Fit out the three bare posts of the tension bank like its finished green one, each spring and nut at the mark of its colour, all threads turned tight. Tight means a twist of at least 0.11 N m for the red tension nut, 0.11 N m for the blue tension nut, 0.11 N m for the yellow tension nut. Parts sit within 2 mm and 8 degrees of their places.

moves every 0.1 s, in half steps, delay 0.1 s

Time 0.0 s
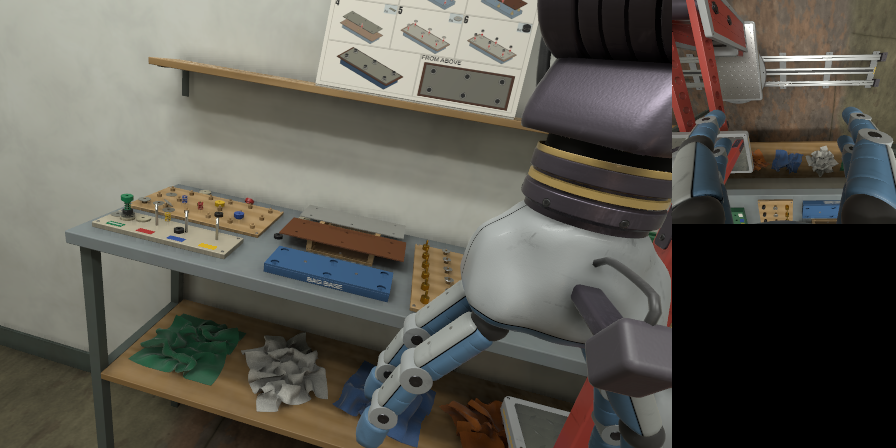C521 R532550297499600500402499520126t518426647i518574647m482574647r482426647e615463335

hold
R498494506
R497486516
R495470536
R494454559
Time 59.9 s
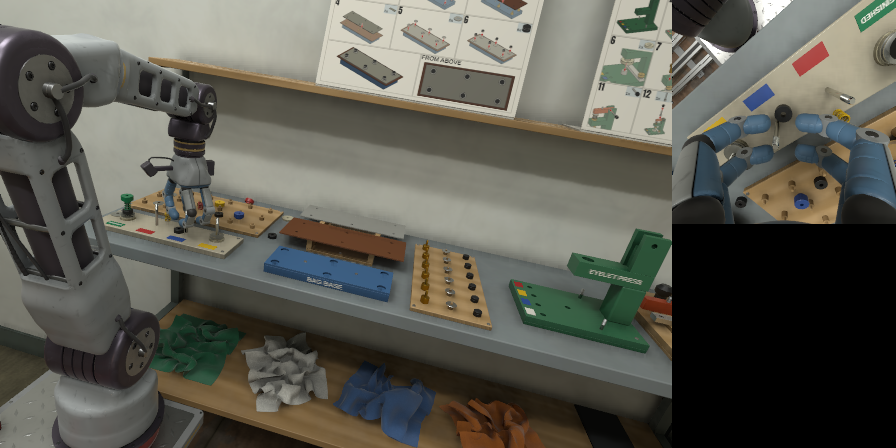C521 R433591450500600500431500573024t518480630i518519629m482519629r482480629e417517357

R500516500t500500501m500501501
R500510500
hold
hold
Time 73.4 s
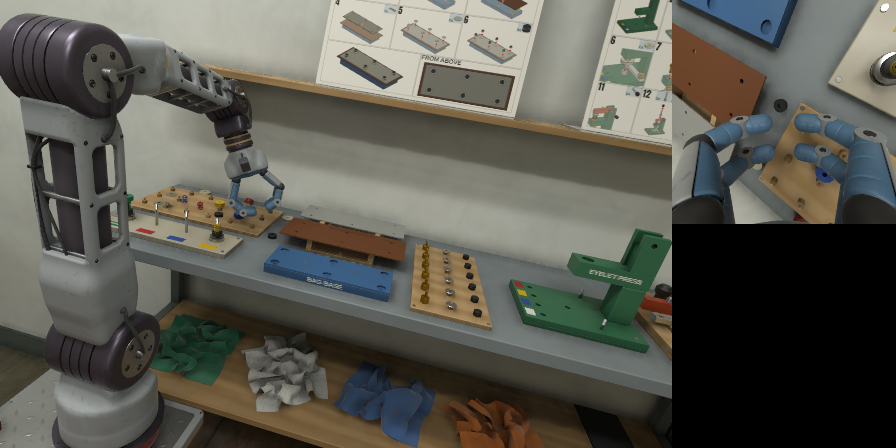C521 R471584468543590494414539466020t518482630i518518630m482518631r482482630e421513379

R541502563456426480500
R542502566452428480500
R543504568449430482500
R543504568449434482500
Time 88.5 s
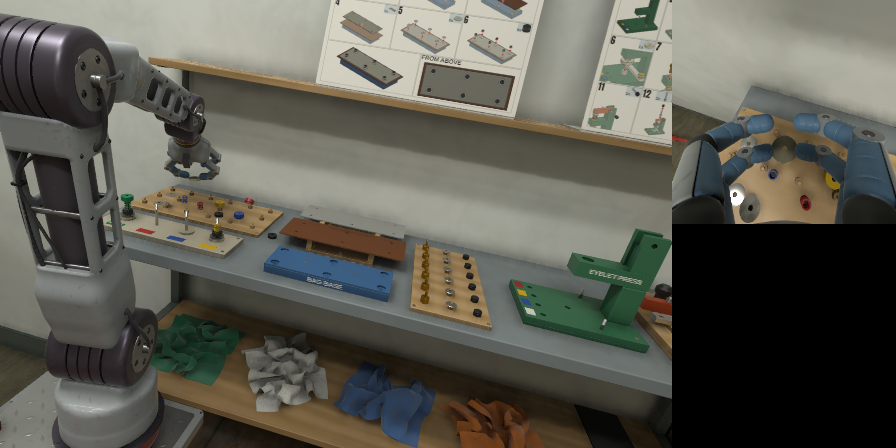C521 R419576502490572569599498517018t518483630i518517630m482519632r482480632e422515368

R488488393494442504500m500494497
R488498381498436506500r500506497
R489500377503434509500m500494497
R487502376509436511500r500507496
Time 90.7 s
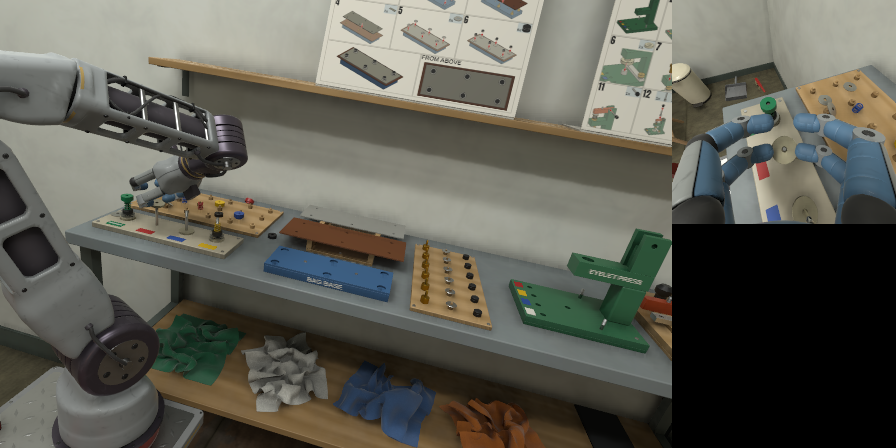C521 R413578453433561541552500585018t518483630i518517630m482519631r482480631e398521355

R500520500m500487494
R501532498r500514493
R500540500
R500544500m500486493
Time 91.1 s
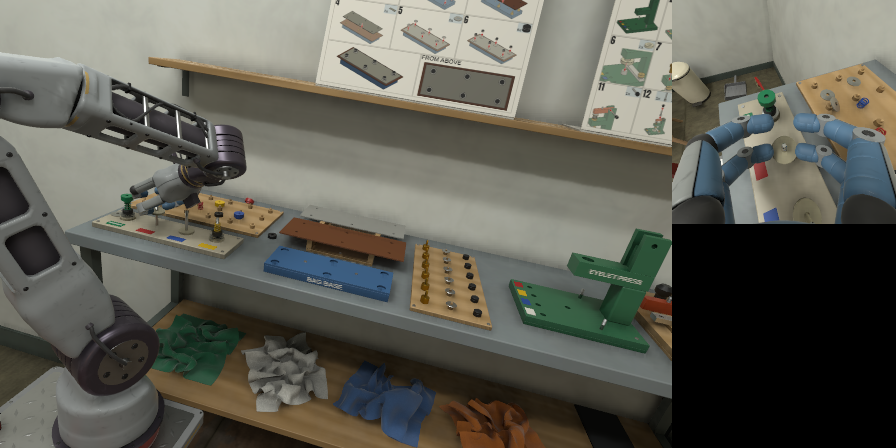C521 R413583453433561541552500585018t518483630i518517630m482520631r482481631e398520355

R500536500
R503524499r500515492
Rm500485492
R500504500
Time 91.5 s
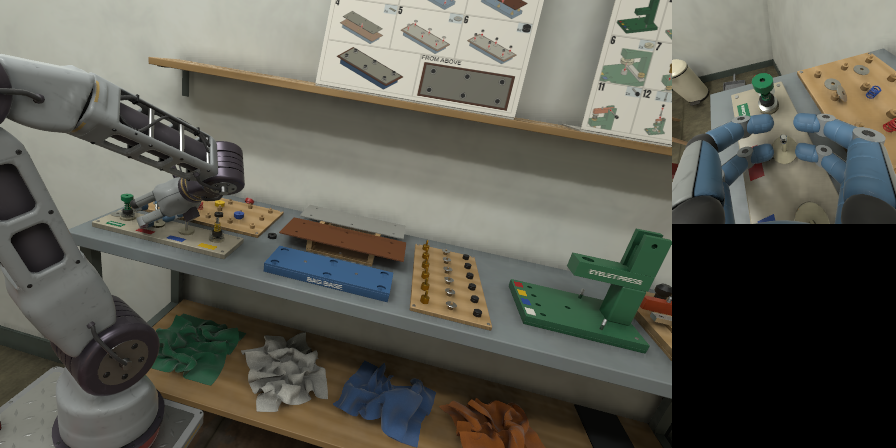C521 R413590453433561541552500585018t518483630i518517630m482520631r482481631e400519358

Rm500484492r500516492
R500500500
hold
Rr500516491
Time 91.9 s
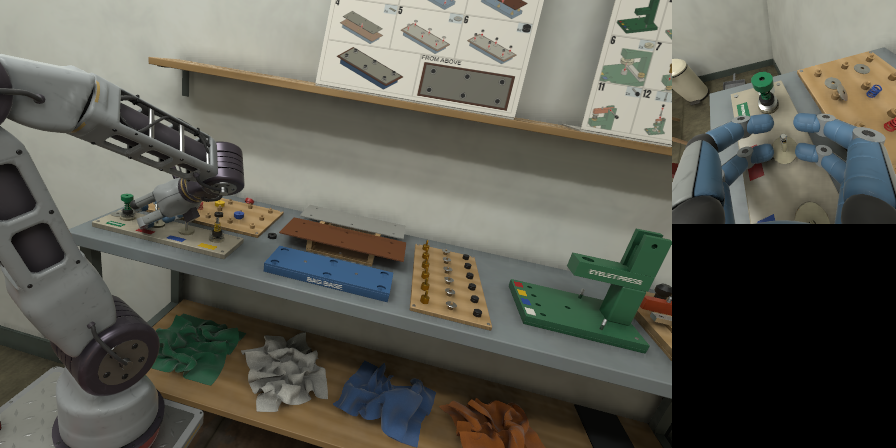C521 R413590453433561541552500585018t518483630i518517630m482520631r482481631e400519358

Rt500497500i500502500m500485491r500514491
Rt500494500i500506500m500489492r500511492
R500498500t500492500i500508500m500492492r500507492
Rm500493493r500506493
R500496500m500494494r500505494
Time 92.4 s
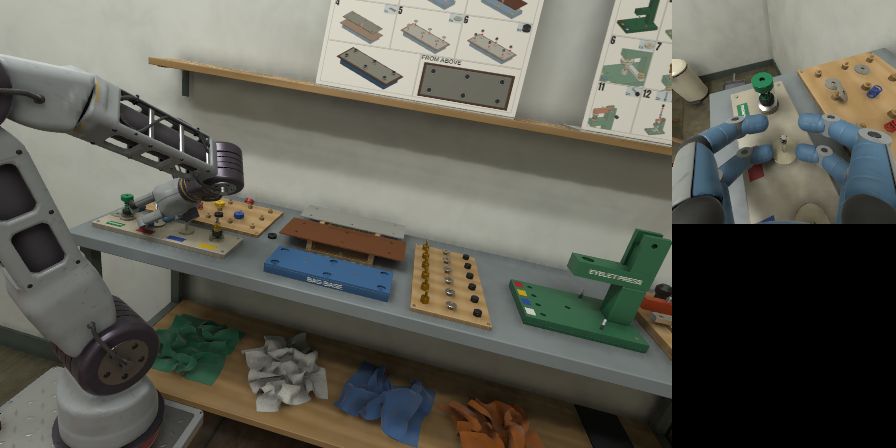C521 R413590453433561541552500585031t518476630i518523630m482520630r482480629e400519357

R491484501499496491500m500495495r500505496
R478470503497490482500m500496496r500504497
R460452508494480473500m500497497r500503498
R446442512490472465500m500497499r500501500
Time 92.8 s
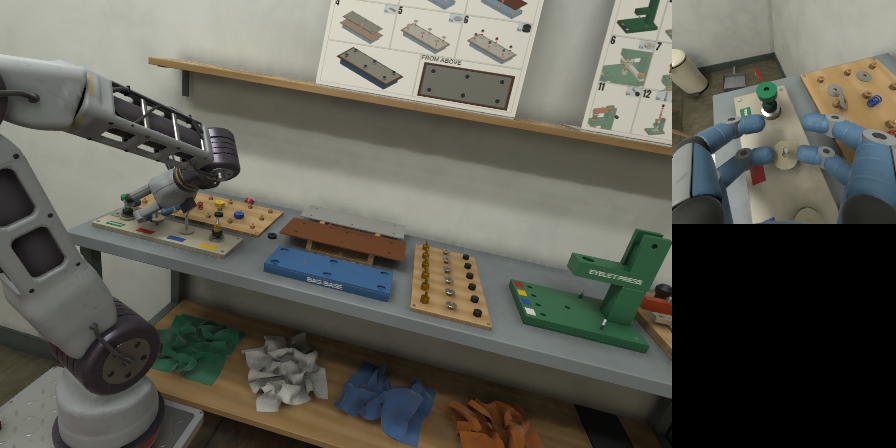C521 R410586453436567538548497587035t518474630i518526631m482519626r482482626e401520354

R436444515489468461500m500505504r500494504
R434462517489466463500m500508505r500492505
R434478517488464465500m500507504
R436494515486462466500
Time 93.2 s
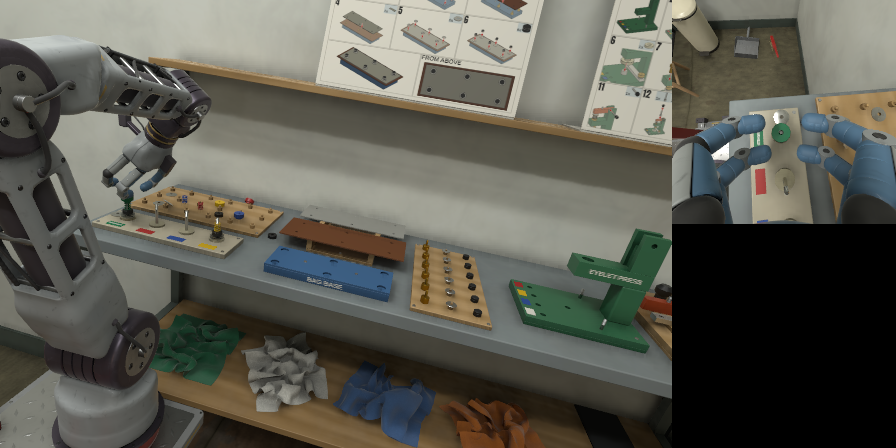C521 R398577456450585519526494596035t518475630i518526631m482523629r482477630e416520349

R439508514484464470500
R455530511488474479500
R475546505493486489500
R491546501
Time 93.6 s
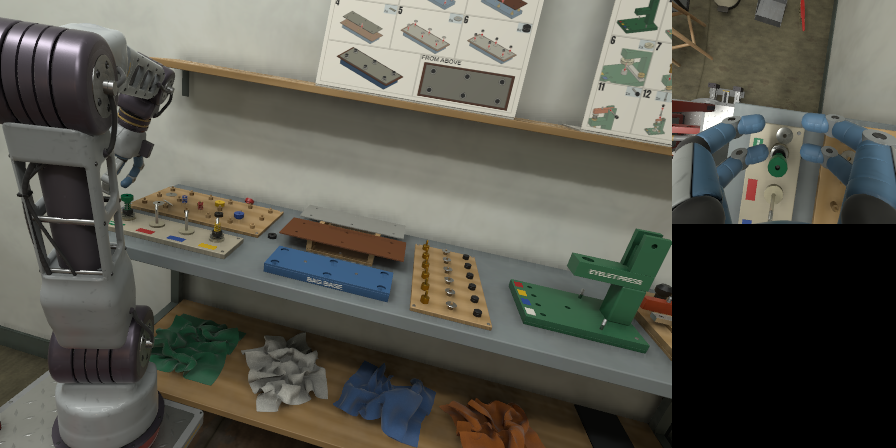C521 R388582458466594501503500600035t518474630i518526631m482525630r482475631e426515364

R499536502
R500518500
hold
hold
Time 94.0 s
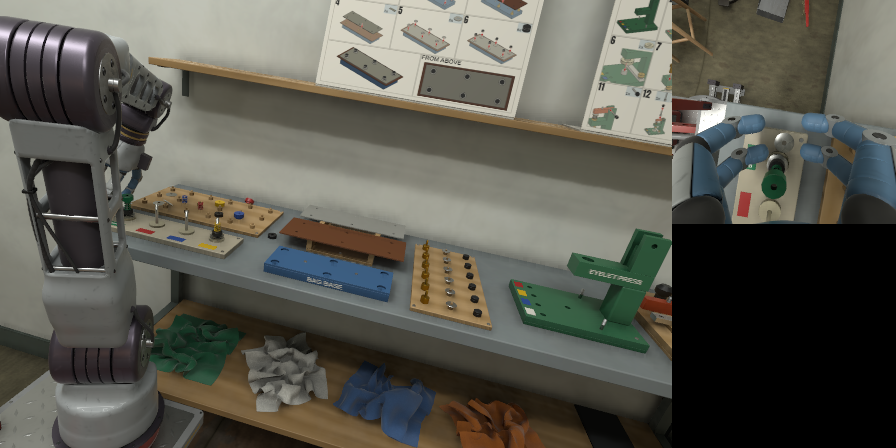C521 R387586458466594501503500600035t518474630i518526631m482525630r482475631e426515365

hold
R500504500t500503500i500497500m500498500r500503500
R500510500i500497499m500497499r500503499
R500518500i500499500m500499500r500501500
R500522500t500501500i500499500m500499500r500501500
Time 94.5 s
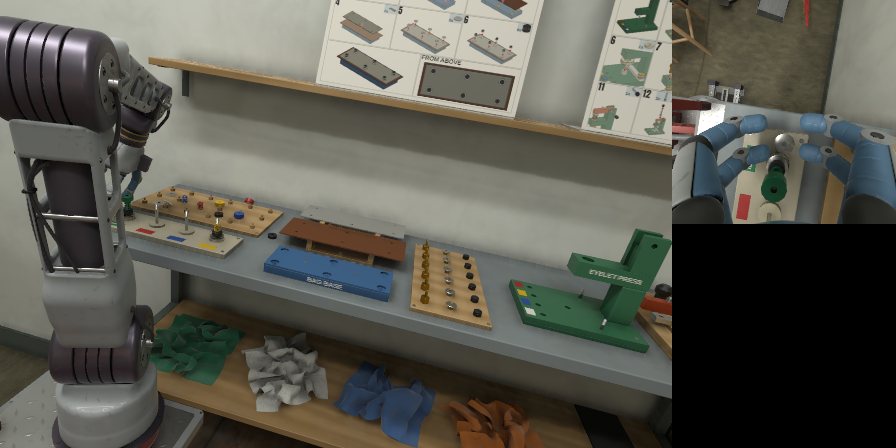C521 R387588458466594501503500600030t518477630i518523630m482523630r482477630e426515366

R500524500t500502499i500496499m500497499r500504499
R500522500t500499500i500499500m500500501r500501500
R500516500t500501499i500496499m500496499r500504499
R500512500t500499501i500501501m500501501r500498501
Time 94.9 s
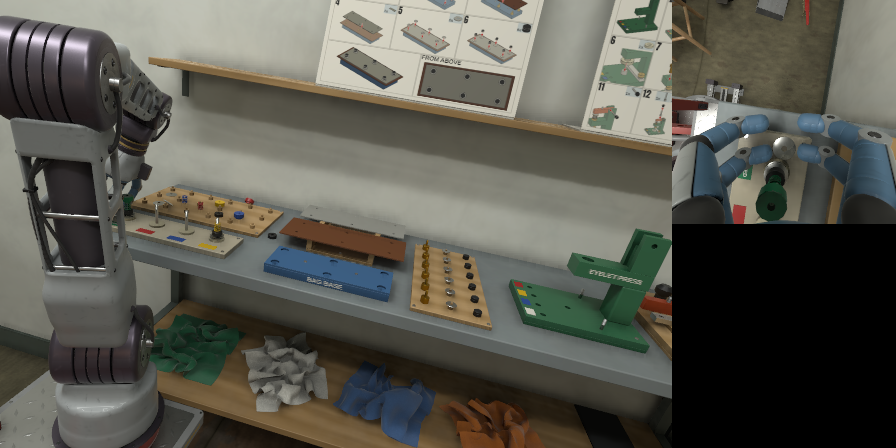C521 R387593458466594501503500600028t518477630i518521630m482522630r482479630e426515366

hold
Rr500498501
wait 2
R500502500t500504500i500496500m500497501r500503501
Rt500506500i500495500m500496500r500505500
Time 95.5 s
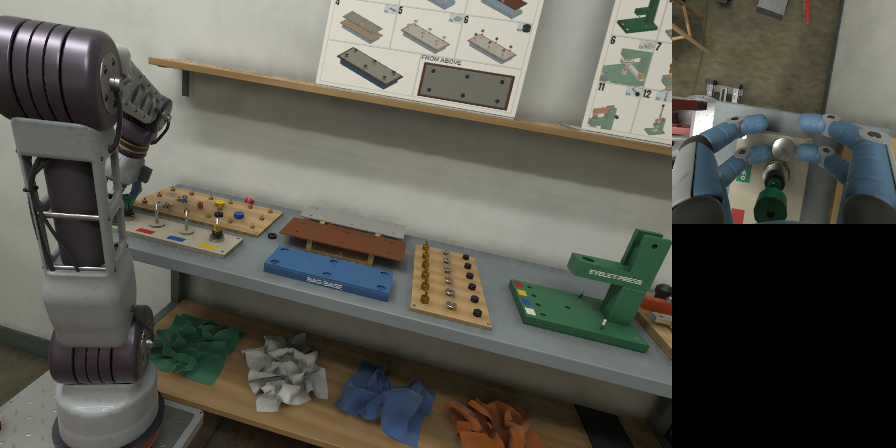C521 R387593458466594501503500600029t518477631i518522631m482522630r482478630e426515366

Ri500495500m500495500
Rt500501500i500499500m500499500r500501500
Rt500499499i500498499m500497499r500503499
Rt500500499i500496498m500495498r500505498
Rt500501499
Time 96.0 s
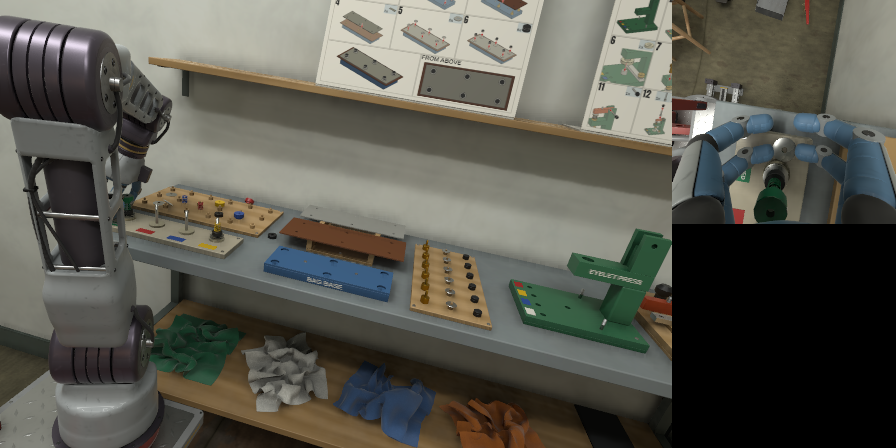C521 R387593458466594501503500600019t518482630i518517630m482519630r482481630e426515366

R500500500t500501499
R500496500i500499499
R500488500
R500476500
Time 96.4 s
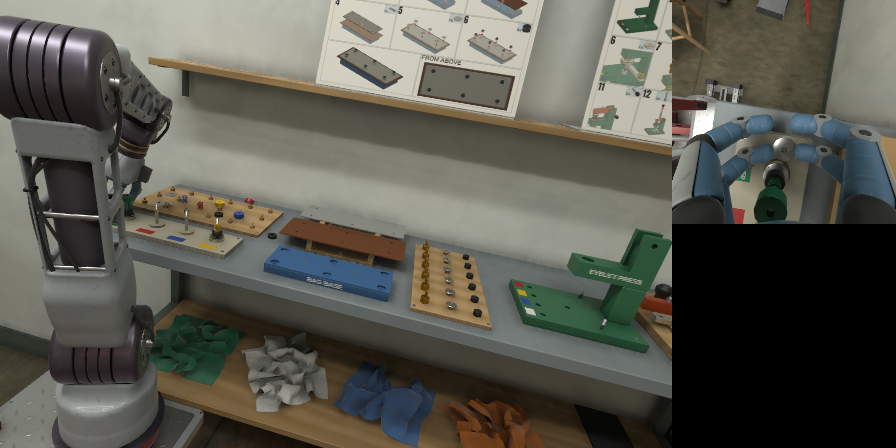C521 R387593458466594501503500600015t518483629i518514629m482519630r482481630e426515366

R500466500
R500450500
R500436500
R504442499
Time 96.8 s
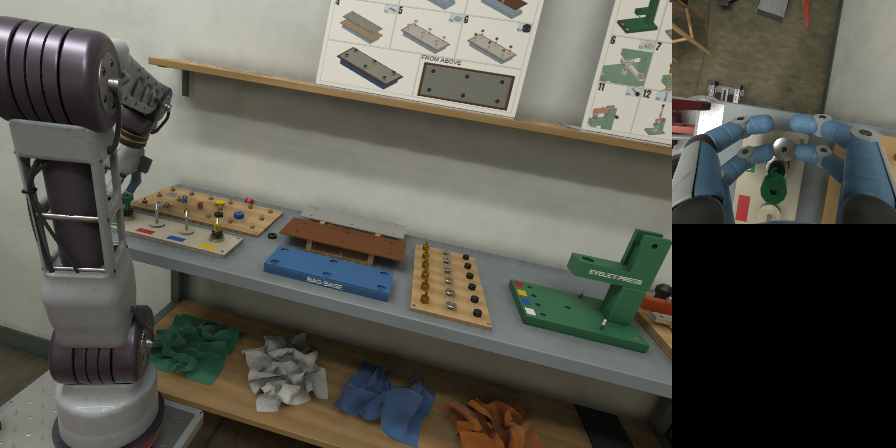C521 R387586458466594501503500600015t518483629i518514628m482519630r482481630e426515365

R513462498500504500500
R536484493500514500500
R563494487500526500500
R588500480500538500500
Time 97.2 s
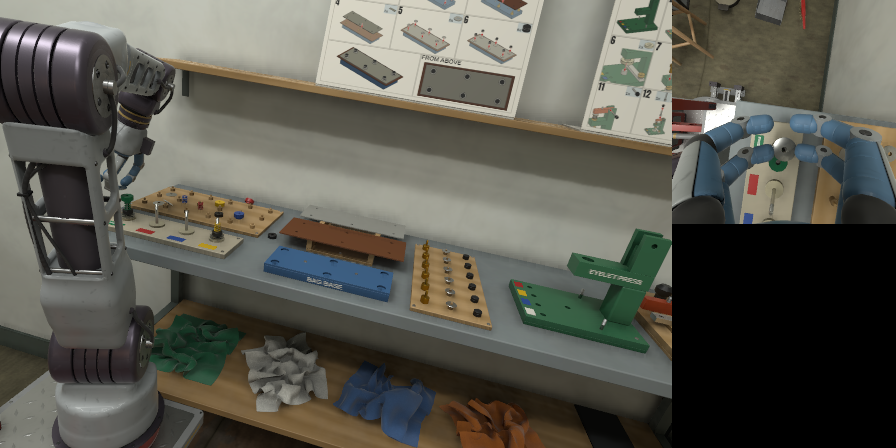C521 R391578457466594503507500600015t518483629i518514628m482519630r482481630e426516362

R598504477499542497500
R582510480499534497500
R554516488500522500500
R527512496500510500500
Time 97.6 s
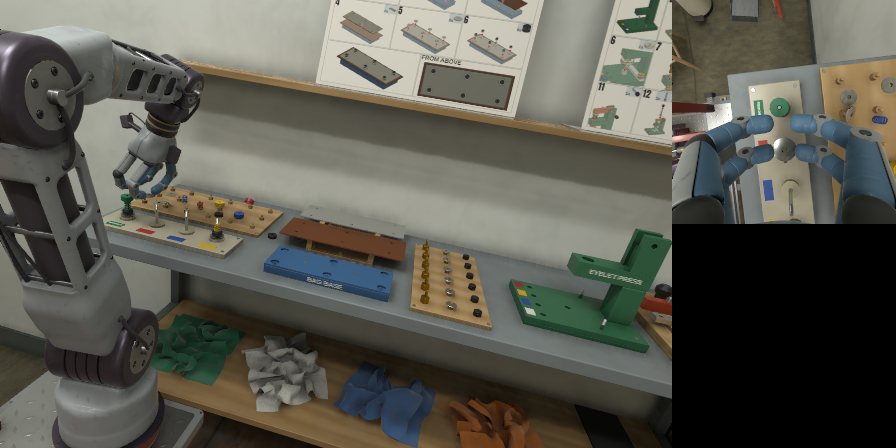C521 R408578453467594511532500595015t518483629i518514628m482519630r482481630e419518353

hold
hold
hold
R501504498
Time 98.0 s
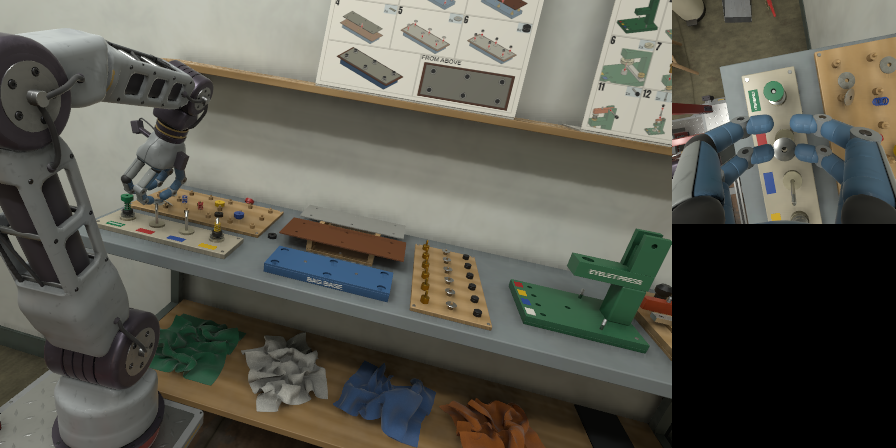C521 R412580453468594512536500593015t518483629i518514628m482519630r482481630e417519352

R503506499
R503510499
R500510500
R500512500
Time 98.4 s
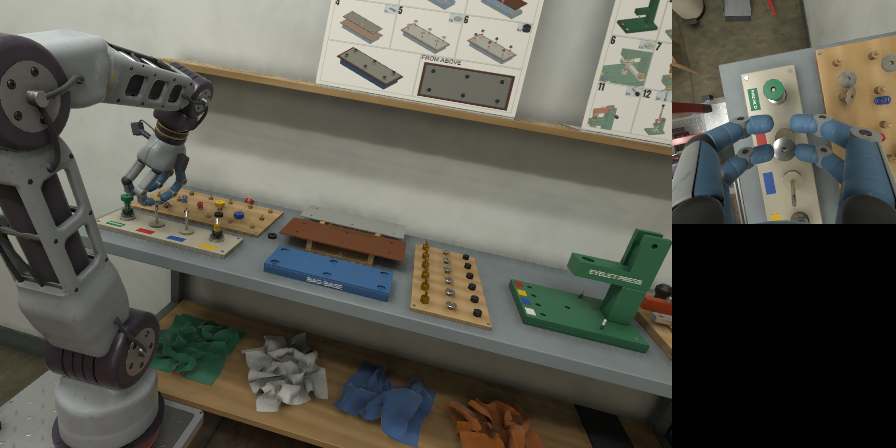C521 R412581453468594512536500593015t518483629i518514628m482519630r482481630e417519352

R500516500
R500524500
R500532500
R500536500
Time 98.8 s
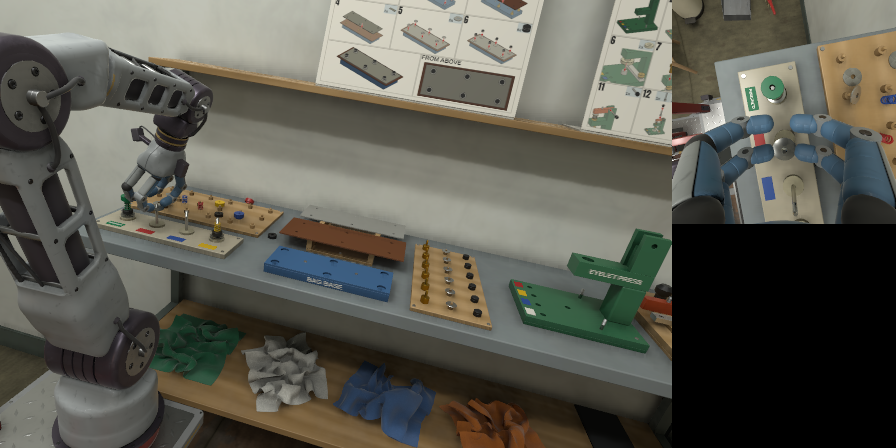C521 R412585453468594512536500593015t518483629i518514628m482519630r482481630e417519353

R500536500
R500526500
R501514498
hold
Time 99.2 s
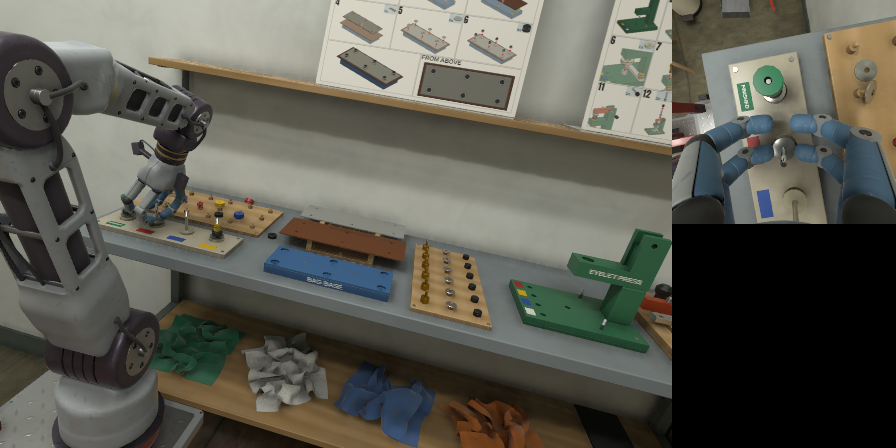C521 R412591453468594512536500593015t518483629i518514628m482519630r482481630e417518353

R500502500
hold
hold
hold
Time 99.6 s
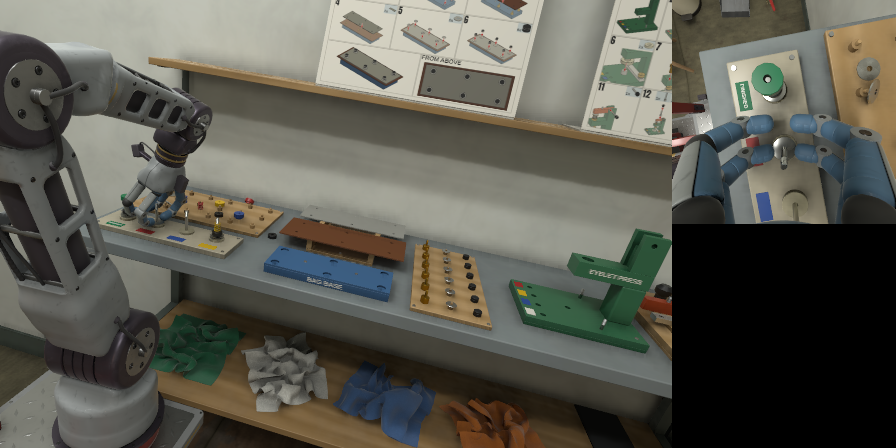C521 R412592453468594512536500593015t518483629i518514628m482519630r482481630e417518353

R500498500i500501500m500496498r500504498
Rt500498501i500504501m500499499r500501499
R500498500t500495501i500507502m500502500r500497500
R500496500i500508502m500503500r500496500
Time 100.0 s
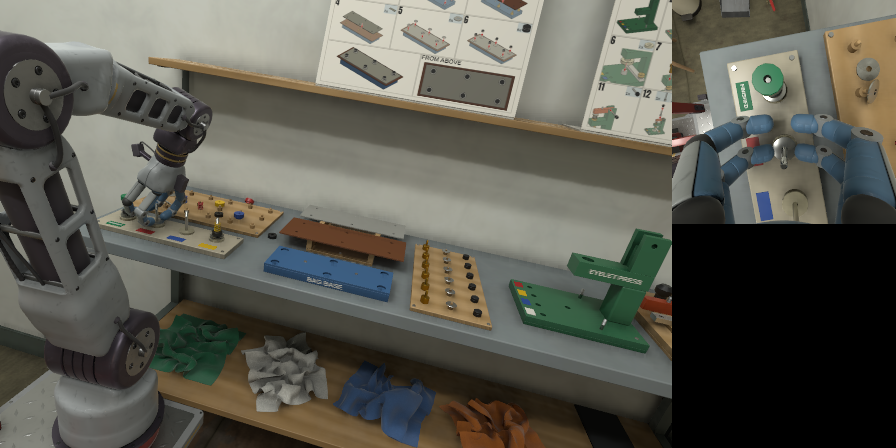C521 R412591453468594512536500593020t518481630i518517629m482519630r482481630e417518353

R499486497500496500500t500496501m500504501
R497472495499488502500
R492452498500476506500m500501500
R486440510501466511500
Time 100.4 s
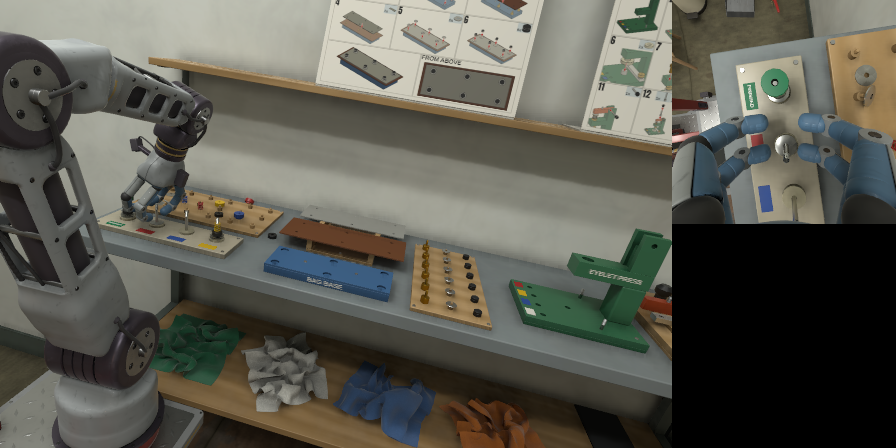C521 R411586452466593509529501596029t518477631i518522630m482523631r482477630e417518354

R477452539500460513500
R470478574500458515500
R462510612501460515500
R460532632503462516500
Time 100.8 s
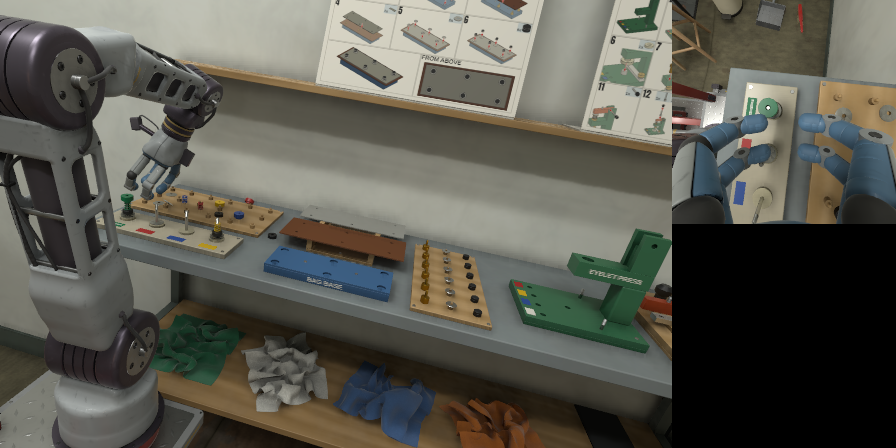C521 R406580462457590500504502600029t518477631i518522630m482522630r482477630e419515365

R467538615502472513500
R476530582503482509500
R487516542503492505500
hold
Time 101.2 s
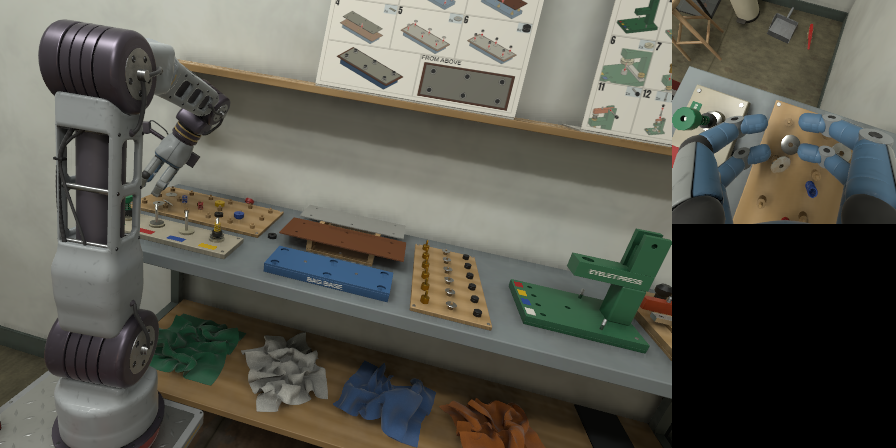C521 R400586482451587492485500599029t518477631i518522630m482522630r482477630e423514393

hold
hold
hold
R502512501
R500524500
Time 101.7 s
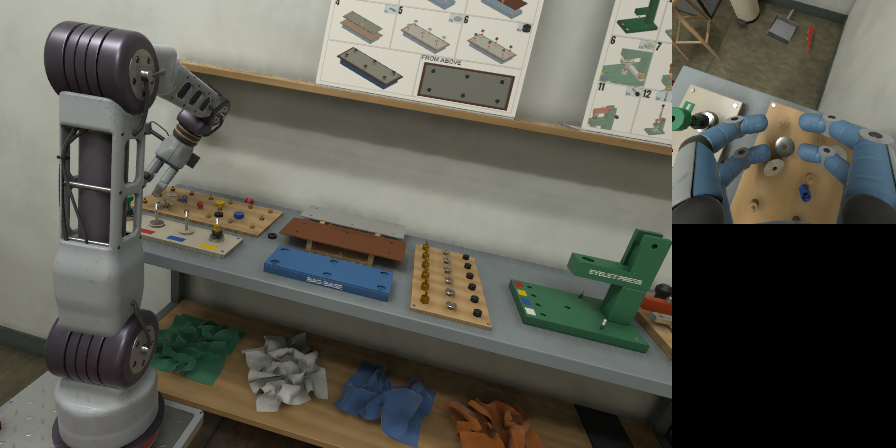C521 R399586483451587492485500599029t518477631i518522630m482522630r482477630e423514395

R500530500
R500528500
R500522500
R500514500
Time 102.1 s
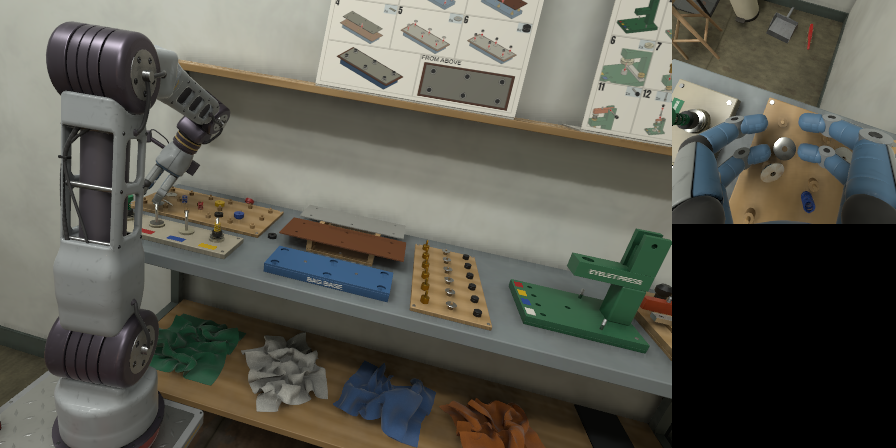C521 R399591483451587493485500599029t518477631i518522630m482522630r482477630e423514397

hold
hold
hold
R500502500t500504500i500497500m500497500r500503500
R500504500t500506500i500495500m500496500r500505500
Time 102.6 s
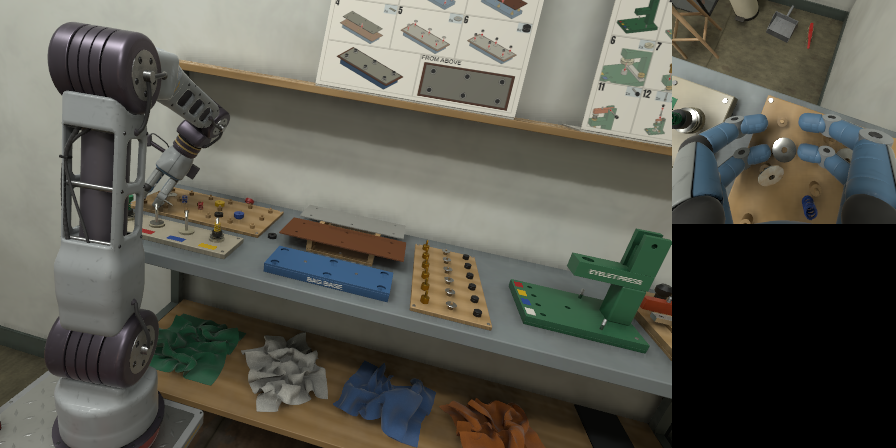C521 R399593483451587493485500599029t518477631i518522630m482522630r482477630e423514397

Rm500496500
Rt500504500i500496500m500496500r500504500
Rt500499500i500499500m500499500r500501500
Rt500500499i500496499m500496499r500504499
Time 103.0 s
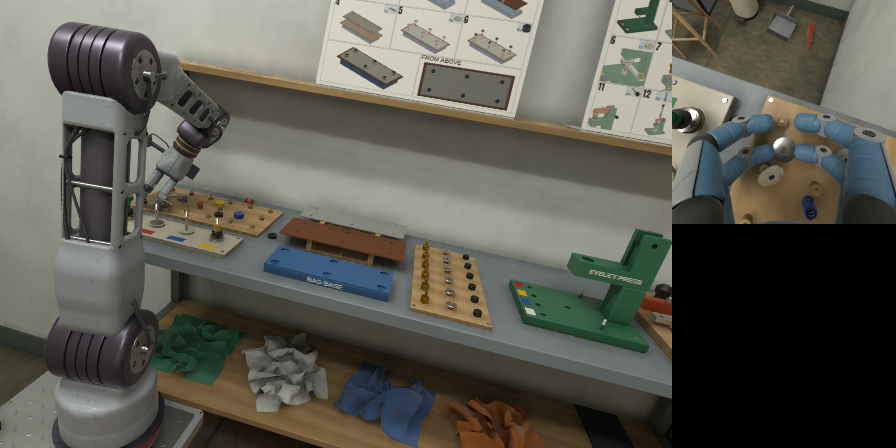C521 R399593483451587493485500599018t518483631i518517630m482519630r482481630e423514397

R500502500t500500498i500496498
R500500500t500502498i500495498m500494498r500505498
R500496500t500502499
R500488500r500505498
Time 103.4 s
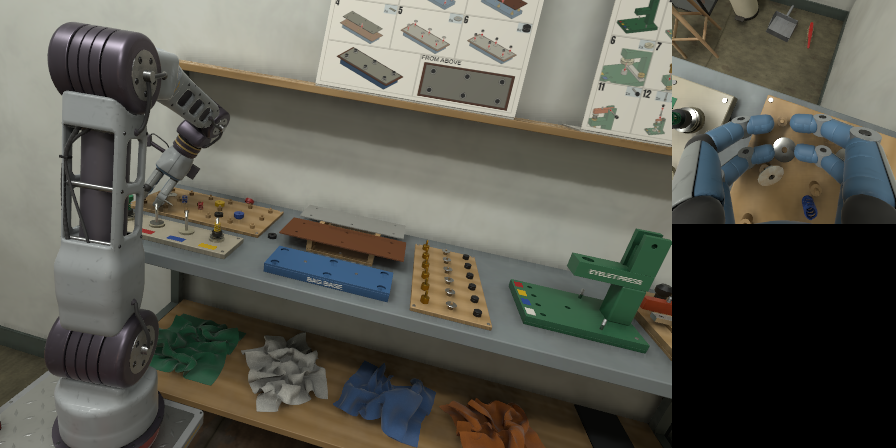C521 R399593483451587493485500599014t518484629i518513629m482518630r482482630e423514397

R500476500
R502466494m500495498
R508448475500504500500
R517434453500508500500
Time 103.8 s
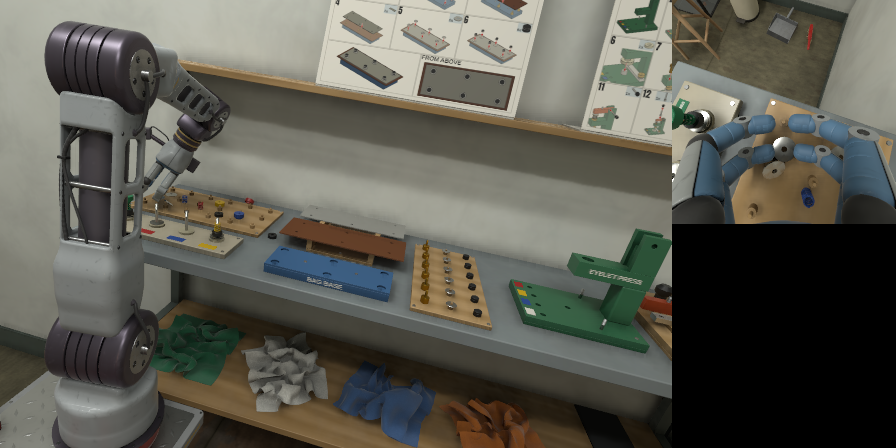C521 R400586481451587493486500599011t518485629i518512628m482518630r482482630e423514393

R527438423500512500500
R536456400500516500500
R540478389500516500500
R537496396500516500500
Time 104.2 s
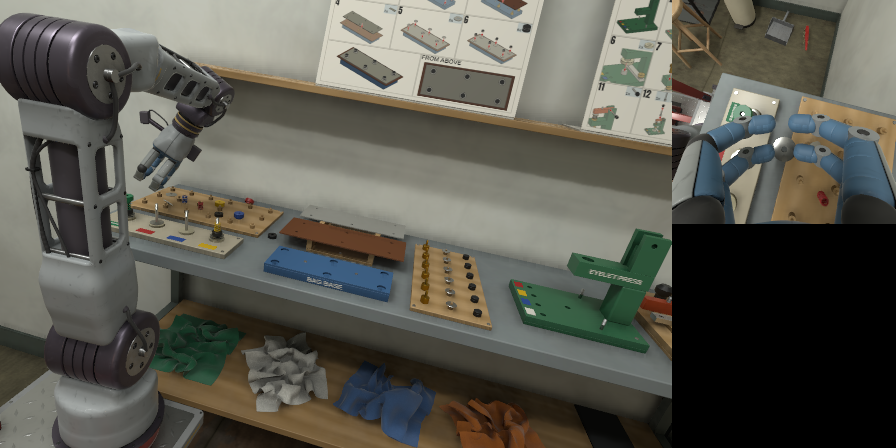C521 R407577463450587499497499600011t518485629i518512628m482518630r482482630e420514372

R529510421498512499500
R519516447498508499500
R510514476
hold
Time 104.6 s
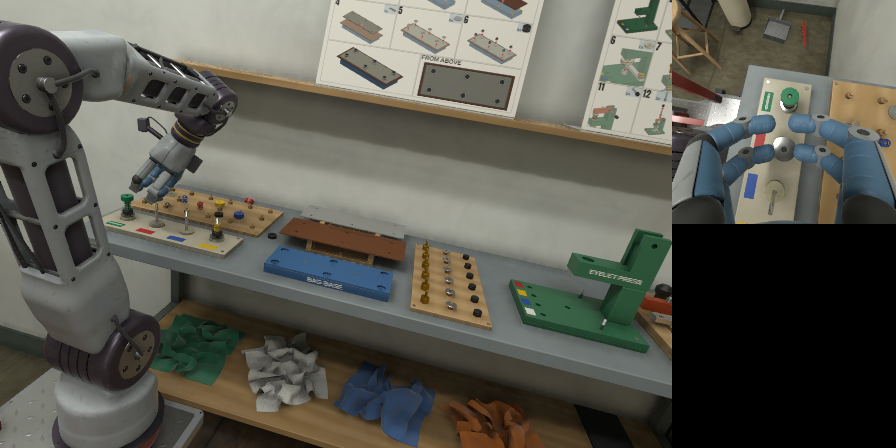C521 R411579451450586502503500600011t518485629i518512628m482518630r482482630e415516361

hold
hold
R500502500
R503506499499500497500
R503510499
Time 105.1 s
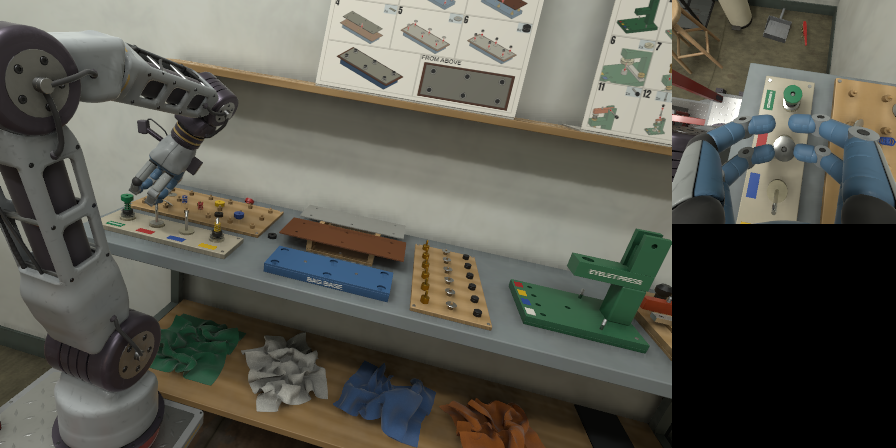C521 R412579451450587501503500600011t518485629i518512628m482518630r482482630e415516361

R501512498
R500514500
R500516500
R500522500
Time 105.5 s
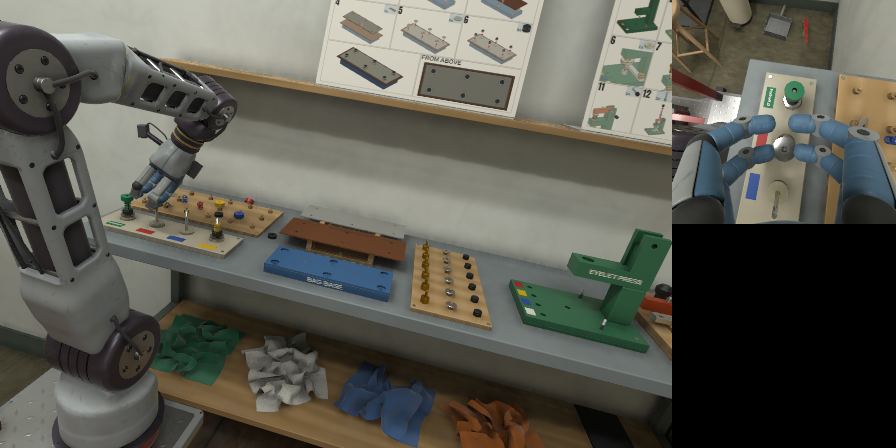C521 R412581451451587501503501600011t518485629i518512628m482518630r482482630e415516361

R500528500
R500532500
R500532500
R500524500
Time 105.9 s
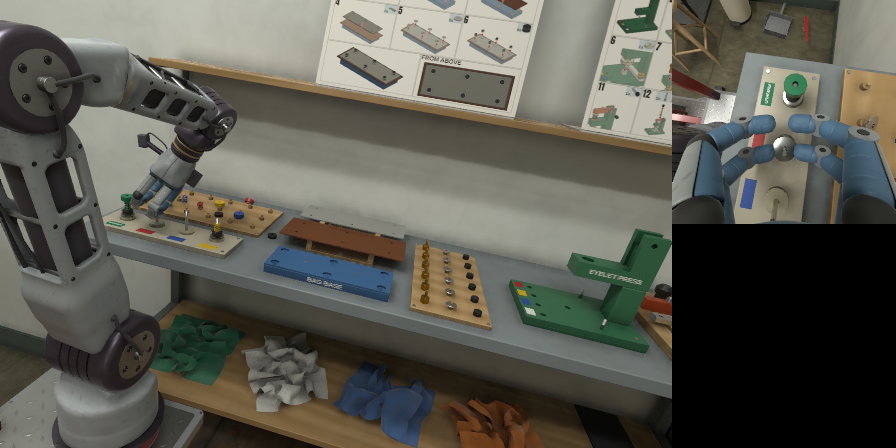C521 R412588451451587501503501600011t518485629i518512628m482518630r482482630e415516362

R500512500
R500504500
hold
hold
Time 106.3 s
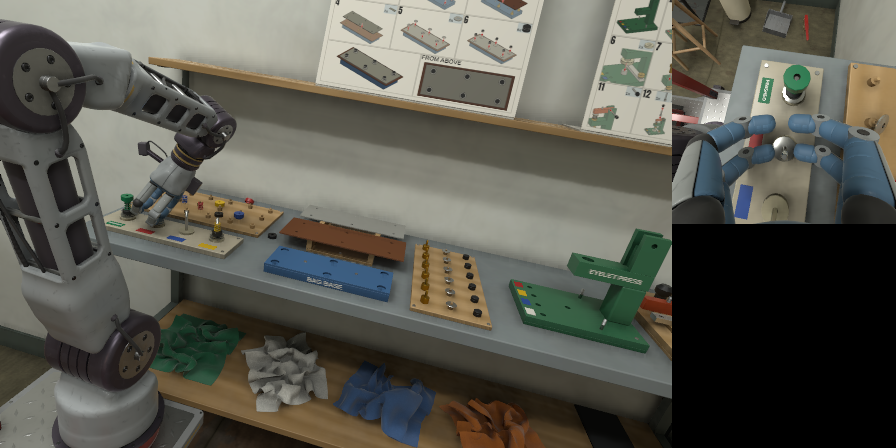C521 R412590451451587501503500600011t518485629i518512628m482518630r482482630e415516362

hold
Rt500499500i500501500m500496498
R500498500t500497501i500505501m500499499r500501499
Rt500494502i500509502m500503500r500497500
R500496500t500494502i500509502m500504501r500496501
R500486500m500505501r500495501
R501470498r500497501
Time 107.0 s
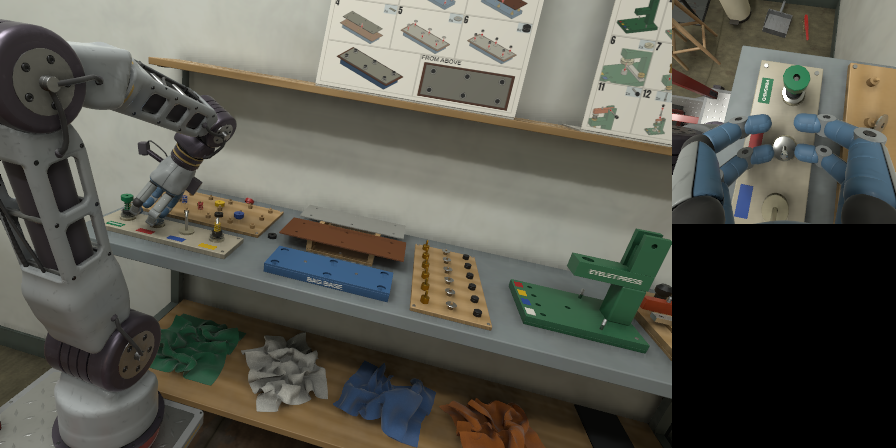C521 R412590451451587501503500600023t518480630i518519630m482520630r482480630e415516362

R501452490501500503500m500501500
R502442482501502504500
R501454477501504504500
R500476481500504506500
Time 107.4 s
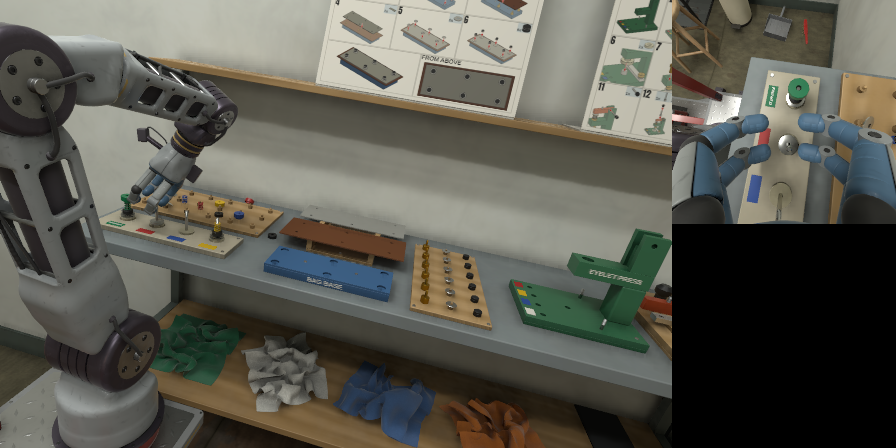C521 R412580449450586502504500600028t518478631i518522630m482523631r482478631e413517358

R496494499500504506500
R493500521499504508500
R489500553501504509500
R483500585501504509500
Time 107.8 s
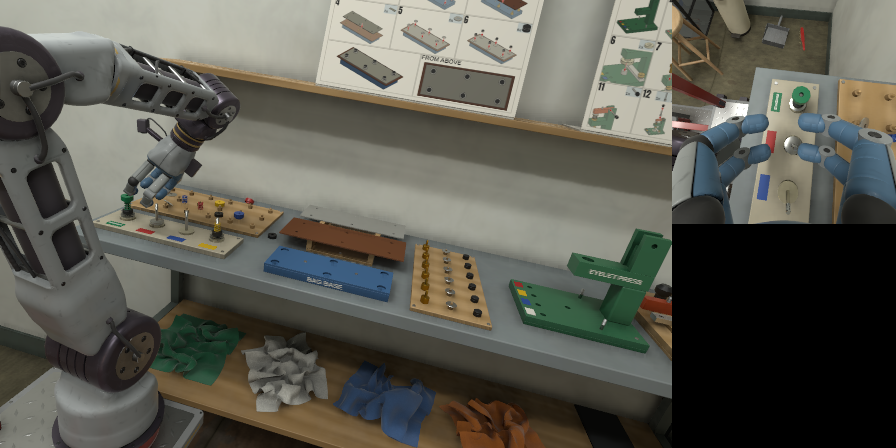C521 R411578449446584504507500600028t518478631i518522630m482522631r482478631e412517358

R476502620502504507500
R471506648500504506500
R468520670500504506500
R468536677502504507500
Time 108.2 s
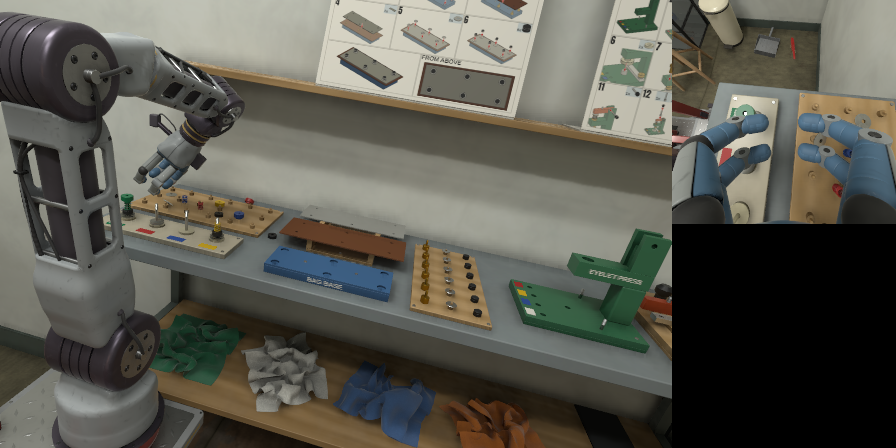C521 R406578475442581505509501600028t518478631i518522630m482522631r482477631e422513386

R474540645502504507500
R483532598503504505500
R491516548
R496506518
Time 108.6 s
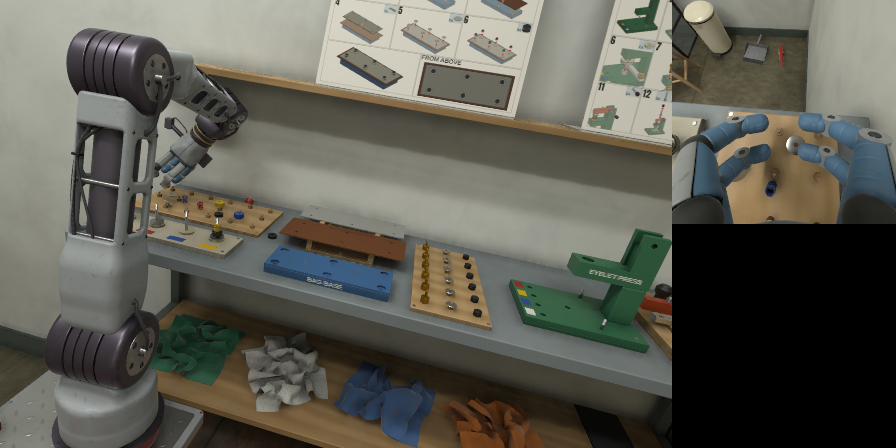C521 R401585501439579506511501599028t518478631i518522630m482522631r482477631e425515407

hold
hold
hold
R500512500
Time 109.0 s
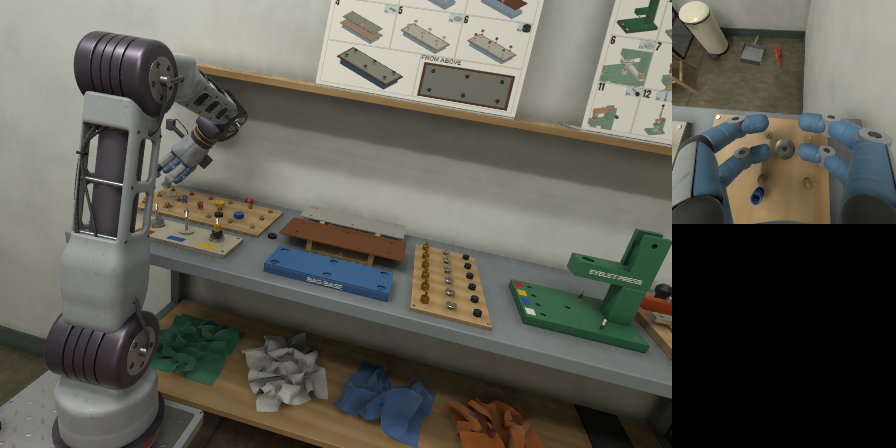C521 R400586502439579507511500599028t518478631i518522630m482522631r482477631e425515407

R499524502
R499530502
R500526500
R500520500
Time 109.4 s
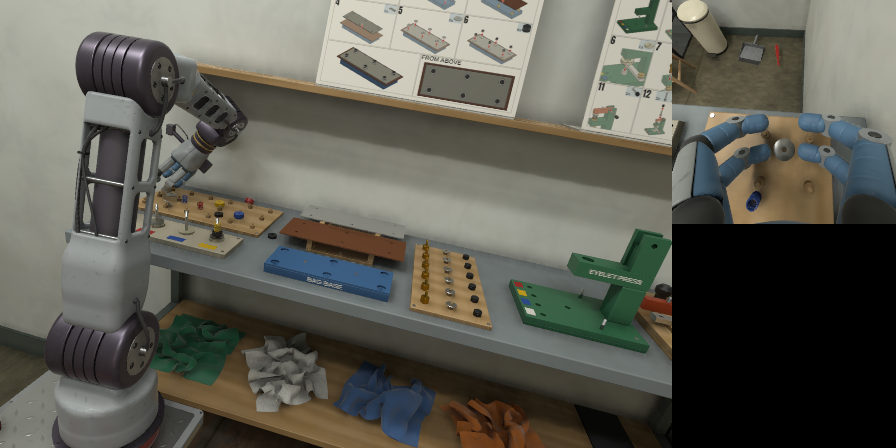C521 R400589502439579507511500599028t518478631i518522630m482522631r482477631e425516408

R500514500
hold
R500502500
hold
